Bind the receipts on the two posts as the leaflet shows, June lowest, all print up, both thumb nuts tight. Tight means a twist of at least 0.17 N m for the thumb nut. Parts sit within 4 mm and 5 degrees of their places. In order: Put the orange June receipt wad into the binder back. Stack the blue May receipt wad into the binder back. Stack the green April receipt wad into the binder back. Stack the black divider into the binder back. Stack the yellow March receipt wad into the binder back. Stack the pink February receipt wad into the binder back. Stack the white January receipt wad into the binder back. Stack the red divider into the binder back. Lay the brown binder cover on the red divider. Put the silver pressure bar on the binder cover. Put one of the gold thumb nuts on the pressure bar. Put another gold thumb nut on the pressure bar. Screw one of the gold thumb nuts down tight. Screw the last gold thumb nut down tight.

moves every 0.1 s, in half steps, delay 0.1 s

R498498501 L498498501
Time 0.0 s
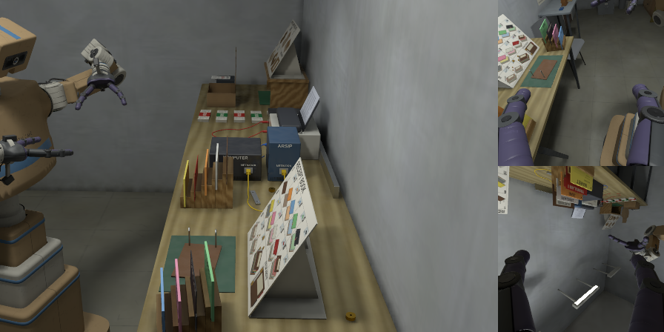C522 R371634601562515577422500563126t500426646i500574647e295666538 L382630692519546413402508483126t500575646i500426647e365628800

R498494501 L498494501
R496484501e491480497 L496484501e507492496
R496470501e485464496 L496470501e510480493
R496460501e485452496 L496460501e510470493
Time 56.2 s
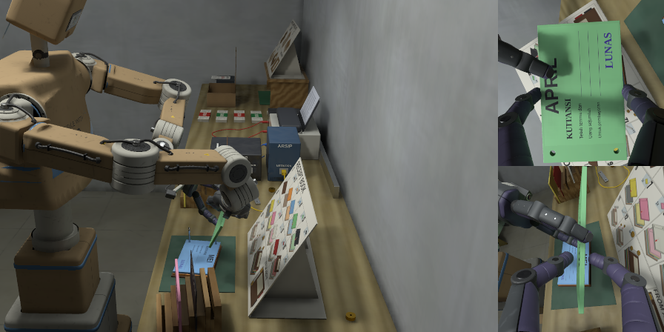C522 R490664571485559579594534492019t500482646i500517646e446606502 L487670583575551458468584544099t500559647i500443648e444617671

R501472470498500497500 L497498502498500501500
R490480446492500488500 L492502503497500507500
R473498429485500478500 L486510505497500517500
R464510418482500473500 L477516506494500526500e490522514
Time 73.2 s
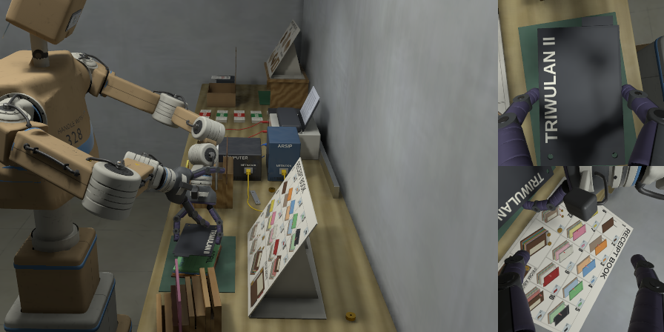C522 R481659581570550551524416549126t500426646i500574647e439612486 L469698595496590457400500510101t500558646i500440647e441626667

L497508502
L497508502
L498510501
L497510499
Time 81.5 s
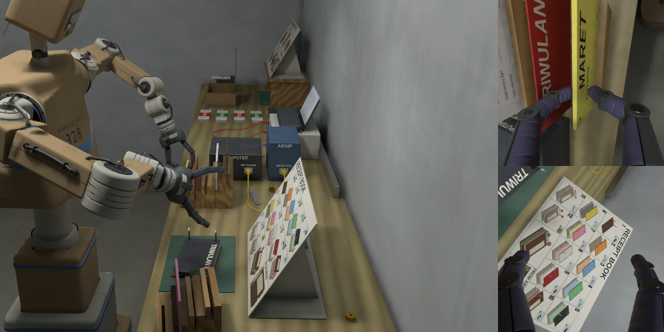C522 R481659581570550551524416549126t500426646i500574647e439612486 L449691710541590489409540492016t500517646i500484646e376598735

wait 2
R498506518t500505500i500495500 Lt500496500i500505500
R496514541
R494522567t500505500e525522570 L499496498t500495500
R496526580t500502501i500497501e526524584 Lt500495500i500505500
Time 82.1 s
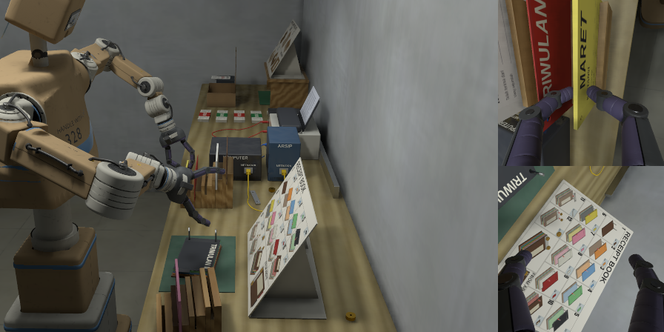C522 R481661586570550551524416549123t500430646i500570647e440614491 L449691710541590489409540492011t500514646i500487647e376598735

R495524571t500514503i500480504e517524575 Lt500496500i500505500
R493518551t500505502i500491502e508520555 Lt500495500i500505500
R494508523t500515503i500476503e503510529 L498490497500502507500t500494497i500510495
Rt500492498i500511497 L501486497500502517500t500483490i500526484
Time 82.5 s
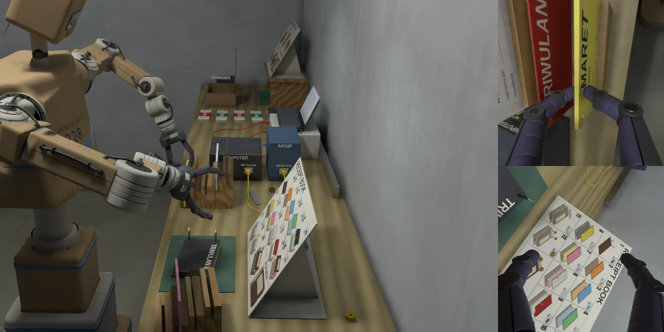C522 R481666600570550551525416549101t500439648i500557650e444619505 L449691710541590489409540492004t500511646i500490647e376598735

Rt500492497 L504480499499504527500t500473482i500539470
L504476499499504534500t500471481i500540469
L504474499500504539500
Ri500502499 L503472498500504539500i500539471
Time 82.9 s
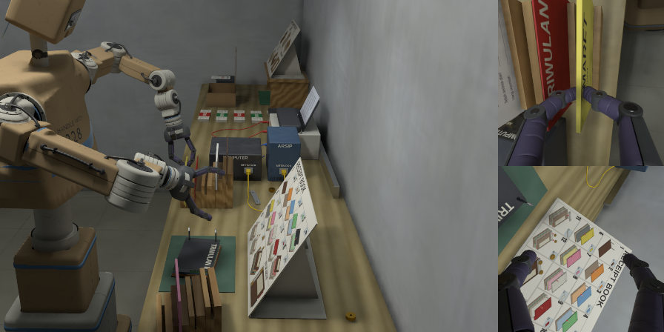C522 R481667601570550551525416549116t500433646i500565648e444619506 L449688710524596487403524494000t500509645i500493645e384600734

L500458493500504532500e573498482
L499444488500504522500e555482485
Re499500503 L495442479499506520500e554456483
Re499502503 L489452455501508526500e570438472
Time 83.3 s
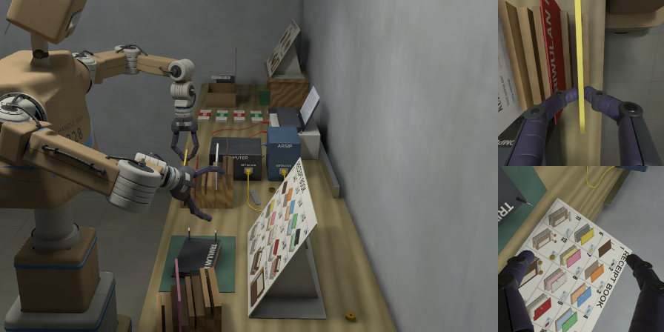C522 R481667601570550551525416549119t500432646i500567647e444619506 L449680710503599486400503497000t500509645i500493644e397600731

L485458438505510533500e584432460
L480462431506512537500e591438446
L477464426504512538500e592442433
L478464421504512538500i500538473e592448421
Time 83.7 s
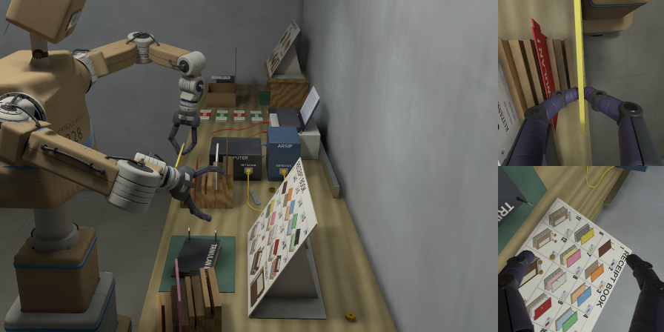C522 R481667601570550551525416549119t500432646i500567647e444619506 L445671697477597490403478505000t500509645i500493644e416584720

L485468414501510538500e590454408
L508474405495504532500e590468393
L533482403491494526500e579492396
L556496411486484512500e560516418
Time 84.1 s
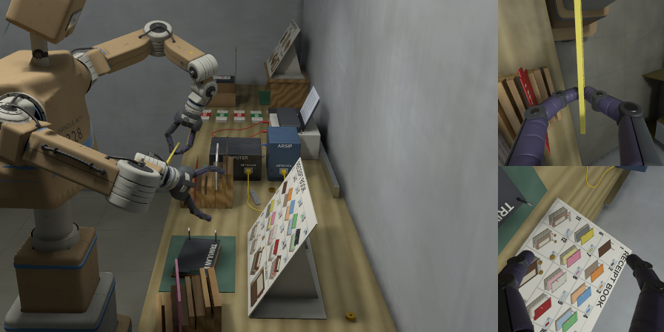C522 R480667601570550551524416549119t500432646i500567647e444619506 L444665682456590492410457509000t500509645i500493644e430577706

L574506421481478501500e545530438
L583514434479474490500e532532452
L588518441479470487500
L588516441480470485500
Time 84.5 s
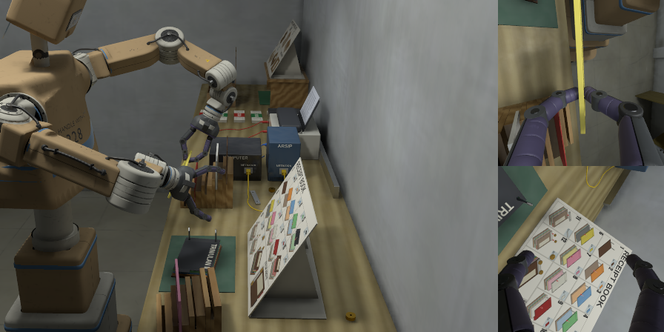C522 R481667601570550551525416549119t500432646i500567647e444619507 L459666665456586476411455501000t500509645i500493644e439581692

L586514435480472485500
L579510425481474486500
L568504415479478487500
L556494404481484489500
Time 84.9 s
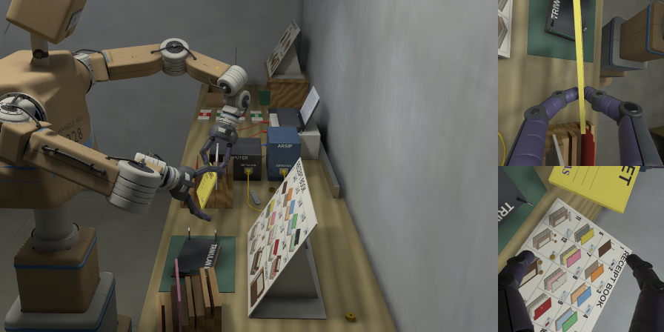C522 R481667601570550551525416549119t500432646i500567647e444619507 L479670649471585455408462488000t500509645i500493644e444591682

L543488399482490491500
L528482394484494494500
L519478396486498493500
L511480416489500495500
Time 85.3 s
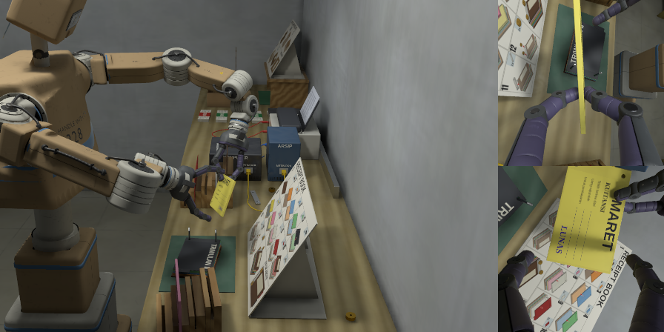C522 R481667601570550551525416549119t500432646i500567647e444619507 L487667630477580445408464487000t500509645i500493644e447594674

L504486442491500497500t500471481i500537474
L499492469
L496496491
hold
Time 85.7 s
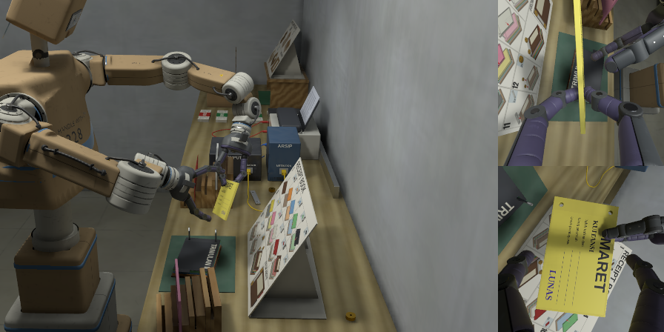C522 R481667601570550551524416549119t500432646i500567647e444619507 L489665617479577440407466489000t500509645i500493644e447595667

hold
hold
hold
R499498498 L493496500
L488498501
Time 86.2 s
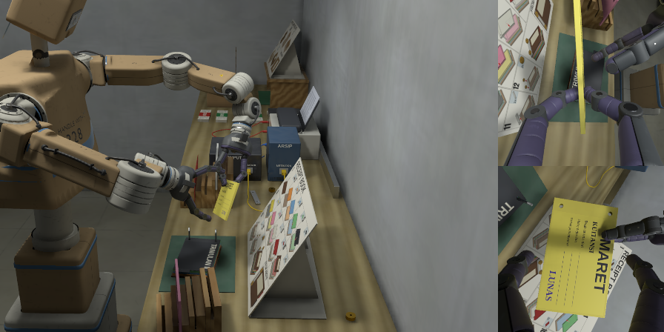C522 R481667601570550551524416549119t500432646i500567647e444619506 L489665617479577440407466489000t500509645i500493644e447595667

R499498498
hold
hold
R502500499504502502500
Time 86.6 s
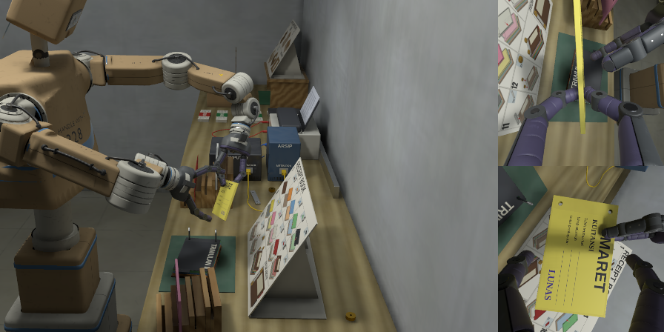C522 R481667601570550551524416549119t500432646i500567647e444619506 L489665617479577440407466489000t500509645i500493644e447595668

R506504501508504504500
R511508505511506505500
R516510506513506505500
R521512505509504503500
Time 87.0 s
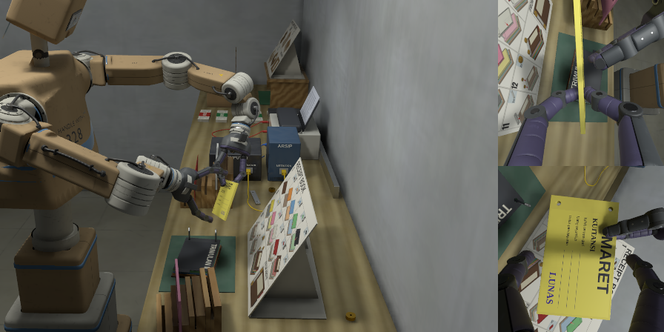C522 R482668602570549551528415544119t500432646i500567647e444620506 L489665617479577440407466489000t500509645i500493644e447595668

R521510503506502501500
R513504501
hold
hold
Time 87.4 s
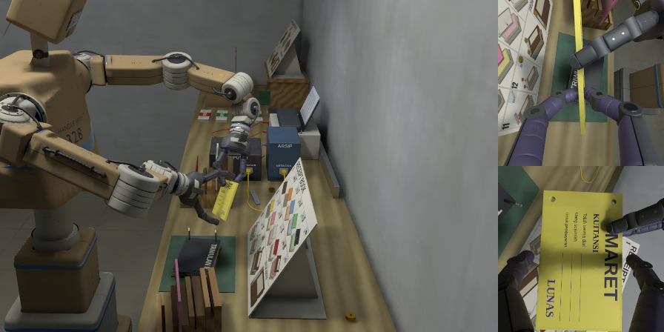C522 R487670602570548552530413539119t500432646i500567647e444622507 L489665617479577440407466489000t500509645i500493644e447595668

hold
Rt500513500i500489499
hold
R496498501i500489499
Rt500500501i500497501
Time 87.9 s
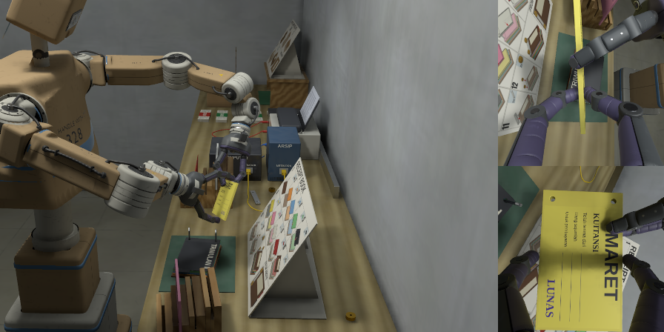C522 R487670602570548552530413539103t500441646i500560647e444622507 L489665617479577440407466489000t500509645i500493644e447595668

Rt500505502i500488503
R497496499t500511502i500480503
Rt500513501 Lt500477486i500529483
Rt500516500i500479500 Lt500492496i500511495
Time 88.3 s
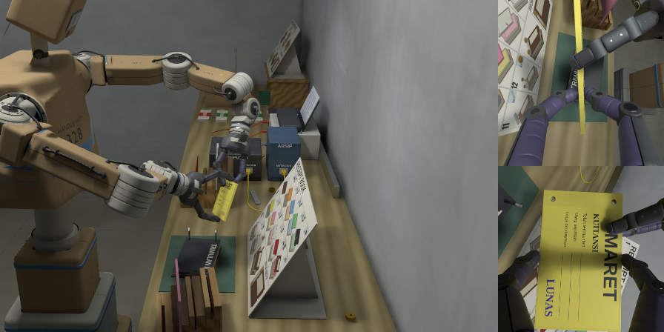C522 R487670602570548552530413539101t500441647i500558647e444622507 L489665617479577440407466489000t500509645i500493644e447595668

Lt500501500i500499500
Lt500503500i500497500
Lt500504500i500495500
Lt500518500i500481501
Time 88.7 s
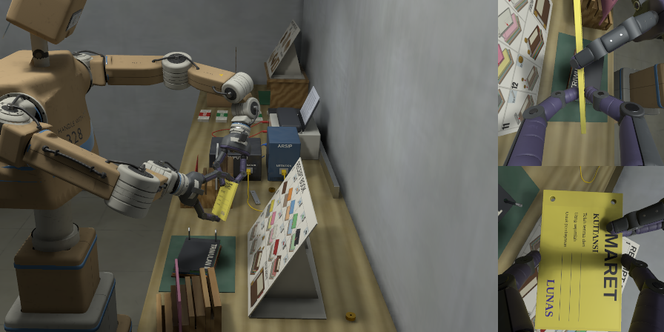C522 R487670602570548552530413539099t500442646i500558647e444622507 L489665617479577440407466489005t500512645i500491645e447595668

Lt500530500i500469501
Lt500537500i500461501
Lt500538500i500459500
Lt500534501i500464501
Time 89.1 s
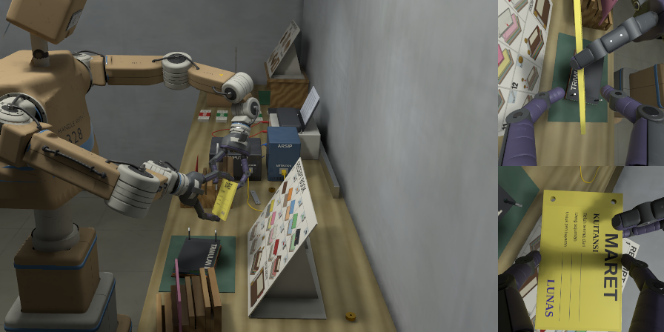C522 R487670602570548552530413539099t500442646i500558647e444622507 L489665617479577440407466489069t500545646i500459647e447595668

Lt500522501i500473500
Lt500511500
Lt500505499
hold
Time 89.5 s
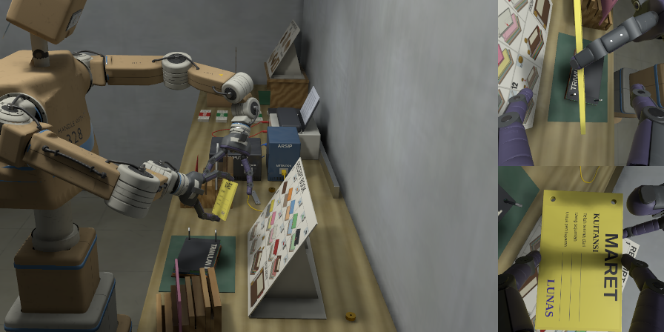C522 R487670602570548552530413539099t500442646i500558647e444622507 L489665617479577440407466489126t500572647i500427647e447595668

hold
hold
Lt500499500
L494494502t500499500
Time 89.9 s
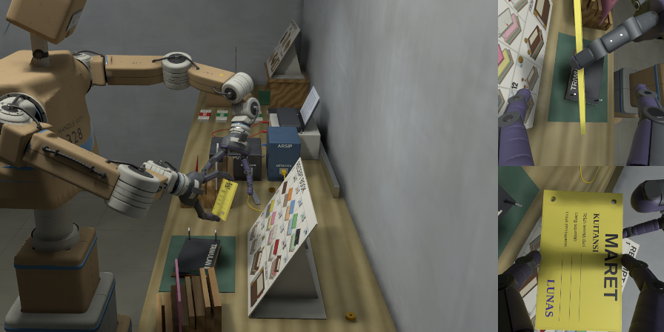C522 R487670602570548552530413539099t500442646i500558647e444622507 L489665617479577440407466489126t500575646i500426647e447595668

L495490503
L501476512501500497500e499484503
R497498499 L502464518501502494500e500476507
R495502496502500506500 L497468514504506485500e495476528
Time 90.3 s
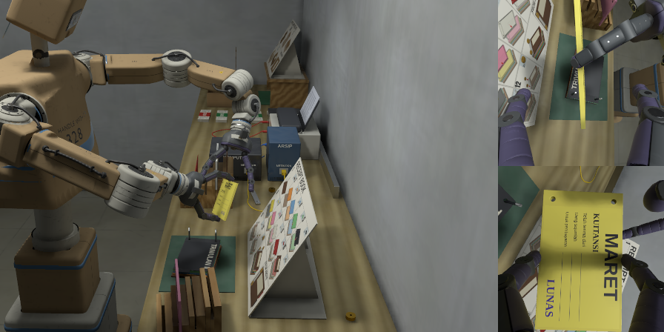C522 R487670602570548552530413539099t500442646i500558647e444622507 L490661619480578440406468489126t500574646i500426647e447592670

R491510494506502515500e497504492 L489482502509510474500
R489516491510504525500 L488490496509512467500
R486520490511504531500 L486494493508512466500
R485522486511506534500 L486496493508512466500
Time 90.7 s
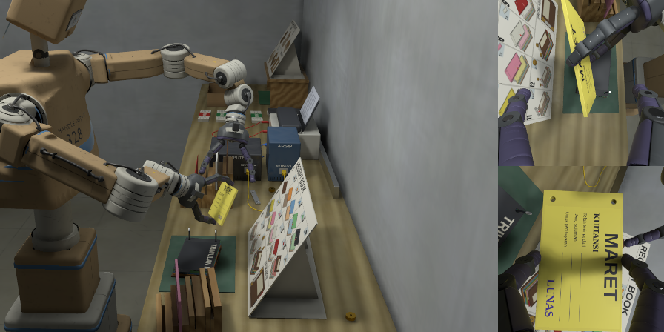C522 R485674601563556554545417533099t500442646i500558647e442624504 L489659619493584446401489496126t500574646i500426647e444590683

R485522486509506535500 L487496492510512464500
R488520486507508536500 L487496492510512464500
R489518488507510536500 L487496492508512466500
R488518489505510535500e506492508 L487498492509512467500
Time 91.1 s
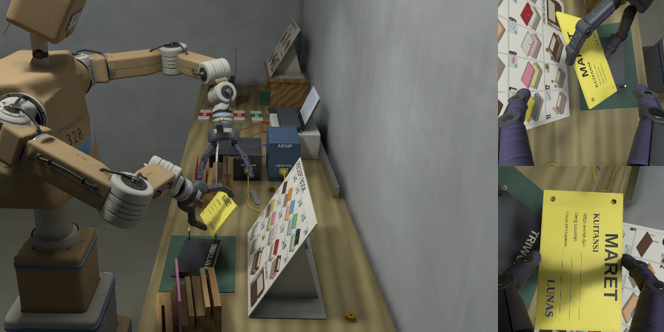C522 R482679599552565555564427526099t500442646i500558647e441625503 L487659618509587451401512503126t500574646i500426647e442590689

R489516491505512535500e508490512 L487498492509512467500
R490514490503514537500 L487498492509512467500
R489514491502514535500 L487498492508512466500
R490514492502514535500 L487498492510512464500
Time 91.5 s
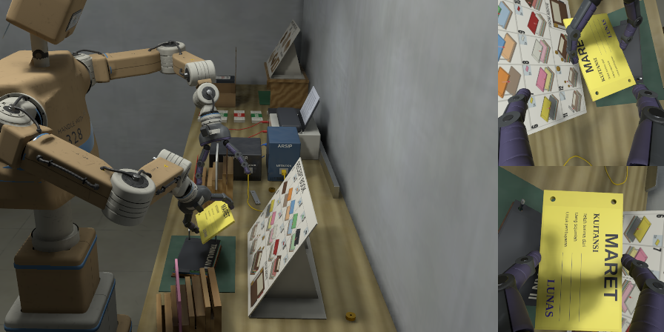C522 R480683597539575553583446516099t500442646i500558647e442624504 L486659616526586455407535513126t500574646i500426647e440590693

R490514492502514535500 L486498493510512464500
R492512491501514533500 L487498495509512467500
R491510494500516532500 L487498492509512467500
R493510493499518534500 L487500492508512466500
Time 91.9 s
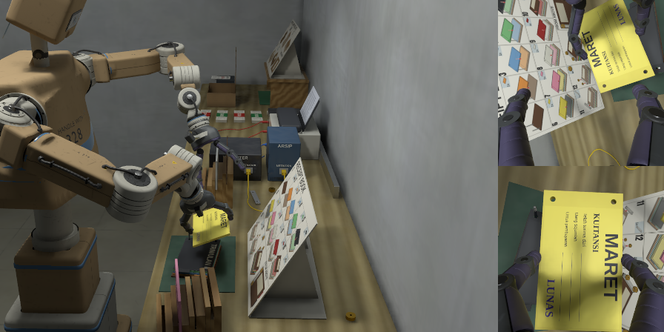C522 R478687595523583550596471505099t500442646i500558647e443624509 L484659615545579458423558526126t500574646i500426647e439592696

R493512493501516533500 L487500492508512466500e498512504
R492514491500516532500 L490500492509512467500
R492516491499516530500 L489500491511512466500
R494526494498510523500 L487500492508512466500
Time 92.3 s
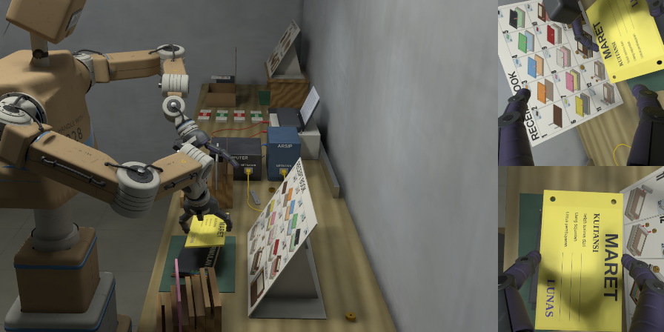C522 R476690594510587549600492494099t500442646i500558647e444623512 L483659614558570458439572535126t500574646i500426647e439594697

R495534496499506513500 L487498492508512466500
R496526498 L488500493508512466500
L487500492508512466500
L488498493507508471500e480550521
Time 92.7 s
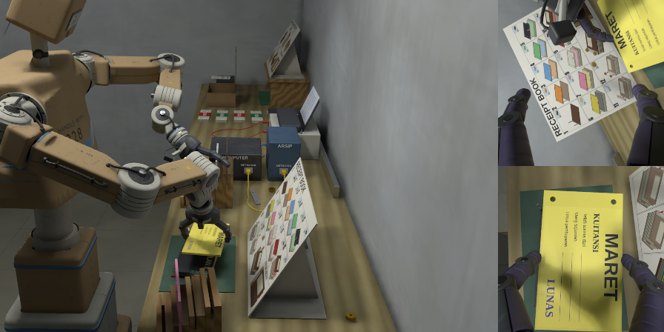C522 R476696593504588548599501490099t500442646i500558647e443625515 L481659612570556456462581544126t500574646i500426647e437602699

L493496497505506479500
hold
hold
L498496497499500498500
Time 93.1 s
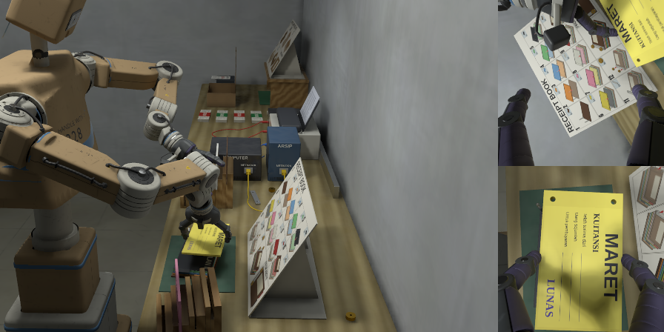C522 R476696593505588548599500490099t500442646i500558647e443625515 L480659612575549455473583548126t500574646i500426647e434609702

hold
hold
hold
L497498499
R487496499
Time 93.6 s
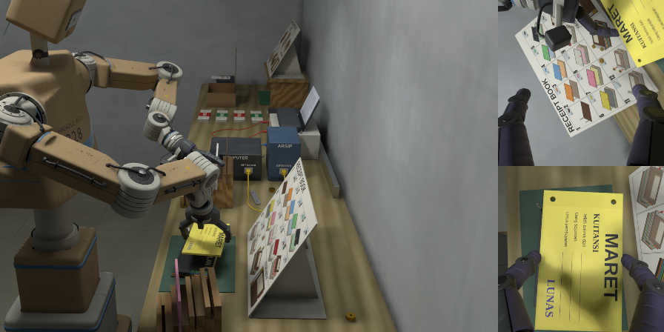C522 R476696593505588548599500490099t500442646i500558647e443625515 L480659612575549455474584548126t500574646i500426647e434610702

R468498502
R461500502498500501500e496506491
R471502500e499502496
R484502498
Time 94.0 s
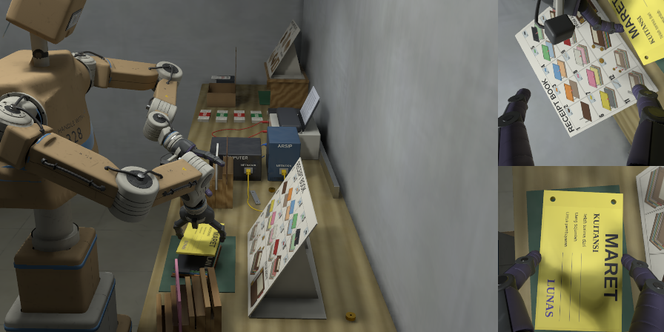C522 R471696594505588548599500490099t500442646i500558647e442627513 L480659612575549455474584548126t500574646i500426647e434610702

R492504498
R496506498
R498508497
R497508499
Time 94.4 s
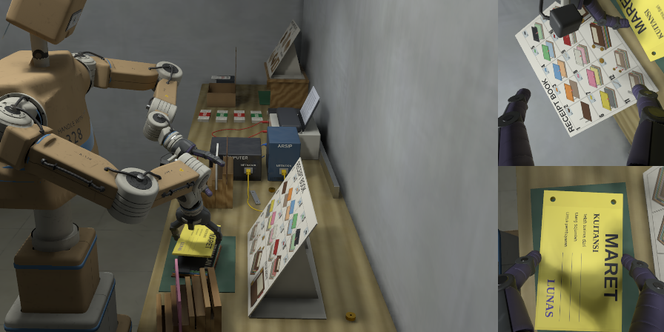C522 R469698594504588547599501490099t500442646i500558647e442628513 L480659612575549455474584548126t500574646i500426647e434610702

R498506501
R498504501
R497504499
R496504498
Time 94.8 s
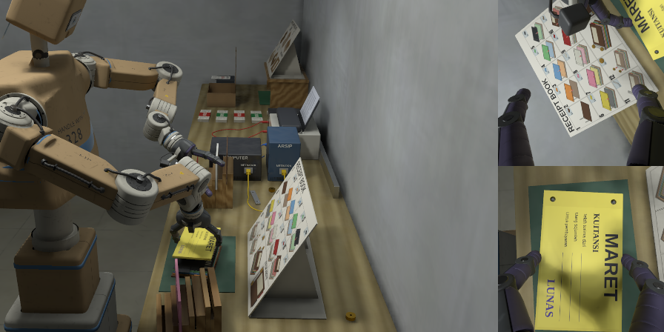C522 R469700594504588547599501490099t500442646i500558647e442629514 L480659612575549455474584548126t500574646i500426647e434610702

hold
R499498498
hold
hold
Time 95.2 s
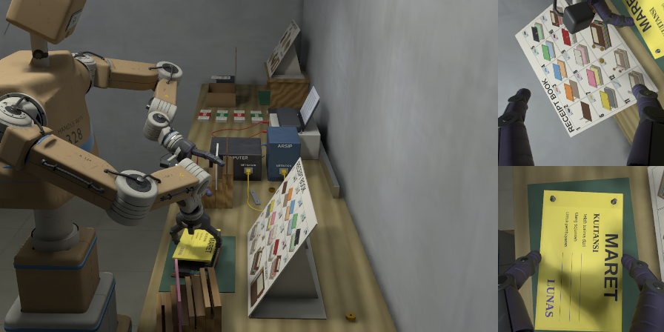C522 R469701594504588547600501490099t500442646i500558647e442629514 L480659612575549455474584548126t500574646i500426647e434610702

hold
R497510499
R496526498
R498532497
R499528498
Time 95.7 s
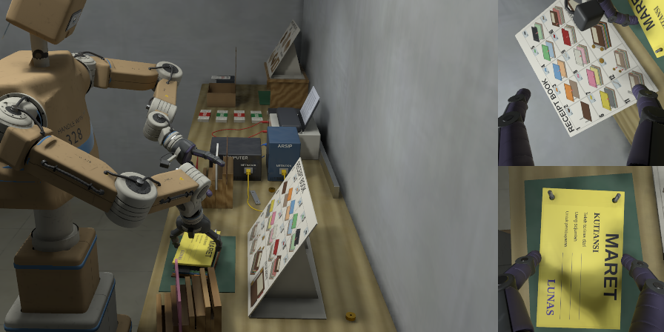C522 R469705594504588547600501490099t500442646i500558647e441630514 L480659612575549455474584548126t500574646i500426647e434610702

R499516498
hold
hold
hold
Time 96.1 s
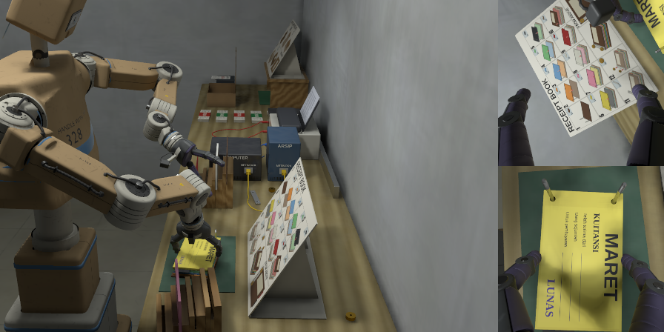C522 R469708594504588547600501490099t500442646i500558647e440632515 L480659612575549455474584548126t500574646i500426647e434610702

R497498499
Rt500511501i500483501
Rt500504501i500494501
Rt500499500i500501500
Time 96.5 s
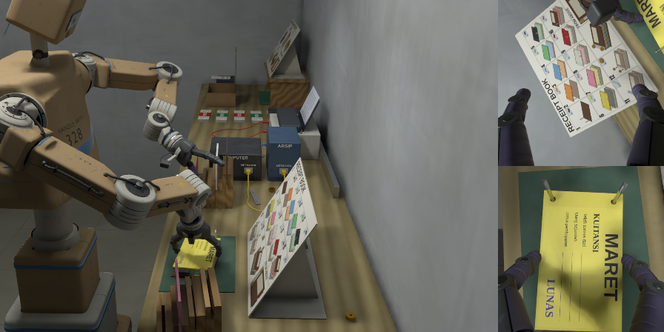C522 R469708594504588547599501490100t500442646i500558647e440632515 L480659612575549455474584548126t500574646i500426647e434610702

R498482497t500497500i500503500
R497466492t500495500i500505500
R499448484t500487500i500516499
R499442477t500490501i500514500
R499448477t500493501i500509500
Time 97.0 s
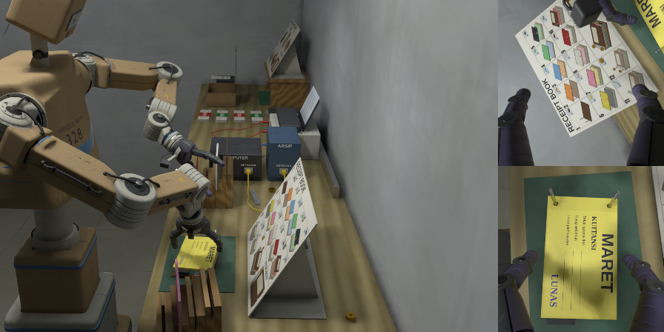C522 R469702592504588547599500490114t500435646i500565647e441630512 L480659612575549455474584548126t500574646i500426647e434610702

R498462482t500496499e508476483
R498478489t500497499
hold
hold
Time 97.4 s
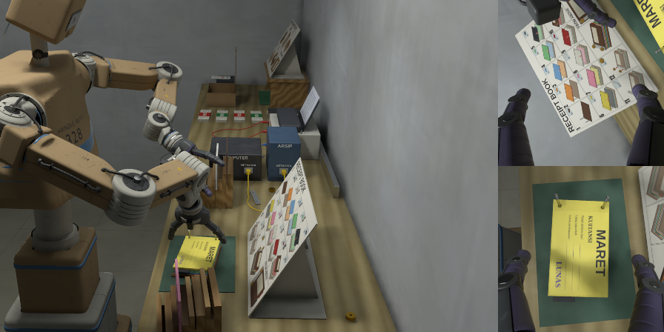C522 R469694589504588547599500490126t500426646i500574647e442626508 L480659612575549455474584548126t500574646i500426647e434610702

hold
R497486481501500497500t500512500i500488500
R495472457501500494500t500513500
R493456432503500493500t500512500i500489499
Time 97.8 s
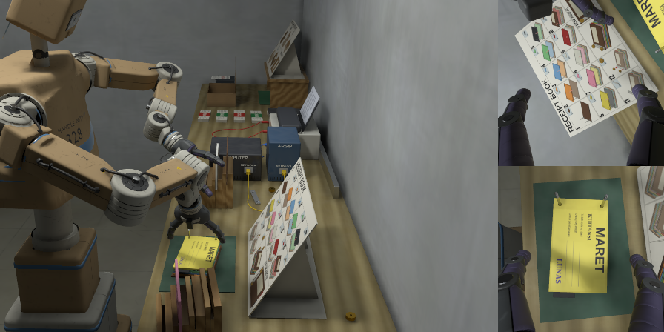C522 R469692585506588547599499490114t500434646i500565648e441625503 L480659612575549455474584548126t500574646i500426647e434610702

R493446418503500491500t500508500i500491499
R492444406502500489500t500506500i500489500
R493446404500498490500t500505500i500488500
R493452404499498488500t500505500i500488500
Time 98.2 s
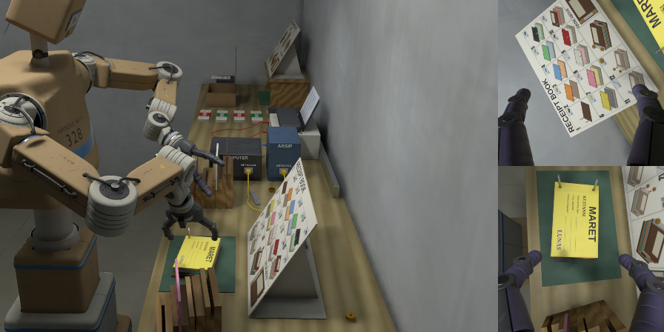C522 R468682569512586549599492490096t500443646i500555647e437622489 L480659612575549455474584548126t500574646i500426647e434610702

R490458400497498485500t500506500i500489500e451466417
R491468397493498483500t500507500i500488500e446462420
R492474395490496482500t500508500i500488500e440468429
R490486393486494483500t500508500i500488500e435476436
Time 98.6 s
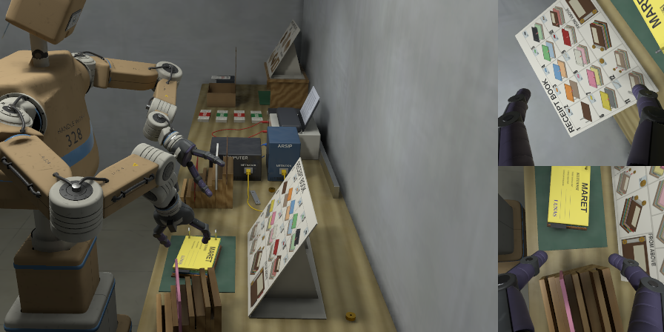C522 R467674545523586545597478492072t500451646i500540647e423613468 L480659612575549455474584548126t500574646i500426647e434610702

R492494395483494482500t500508500i500488500e436474444
R491504397483494482500t500508500i500488500
R493506404482492483500t500508500i500488500
R493506418483494485500t500512500i500488500
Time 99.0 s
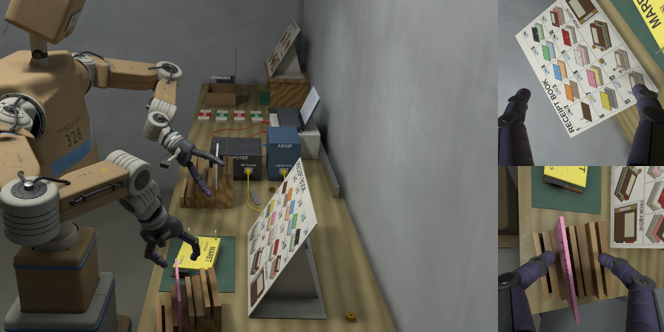C522 R465674525531587537594467499052t500460646i500528647e412609459 L480659611575549455474584548126t500574646i500426647e434610702

R494506444488496489500t500512500i500495500
R495502472t500512500i500494500
Rt500513500i500496500
Rt500503499i500495498
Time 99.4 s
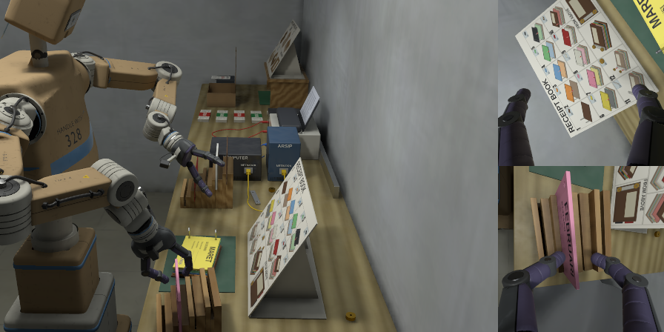C522 R465676514536588532592461504030t500473646i500520647e402607454 L480659611575549455474584548126t500574646i500426647e434610702

Rt500513496i500479492
Rt500504499i500494498
Rt500516495i500482492
R498498504t500499502i500510504
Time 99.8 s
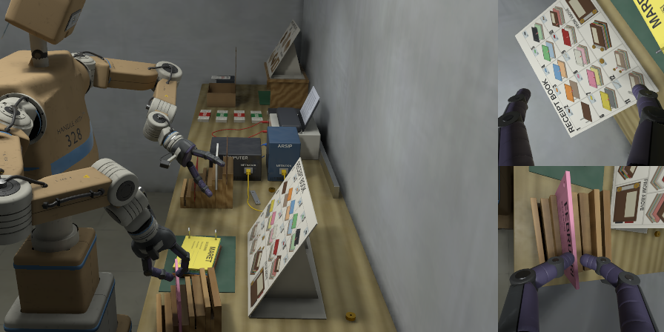C522 R465676514536588532592461504006t500484644i500507643e402607454 L480659611575549455474584548126t500574646i500426647e434610702

Rt500498502
R498496504
hold
hold
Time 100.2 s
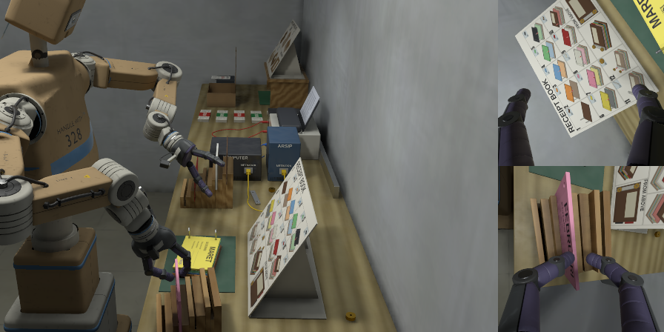C522 R465675515536588532592461504015t500484646i500515646e403607454 L480659611575549455474584548126t500574646i500426647e434610702

hold
R498510501499500498500
R498524501
R498534501
R498534501
